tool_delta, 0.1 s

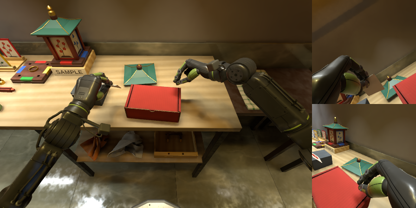R 87 401 452, -59 81 3, -32 -27 91, 0, tips 15 42 125, 24 50 125, 6 50 125, -10 41 61, -21 40 56. L -173 375 404, 21 57 79, -9 82 -57, 0, tips 15 -41 124, 23 -51 126, 6 -52 125, -10 -43 56, -22 -42 50. Base. Head 0 50. Camera 539, 0 77 64, 100 0 0

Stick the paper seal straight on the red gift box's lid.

R500500500500500500501t500503499i499498499m501498499r500500500l500500500 L547493514500501498500t502487495i498509496m499507497r500500500l501501500 B500500500
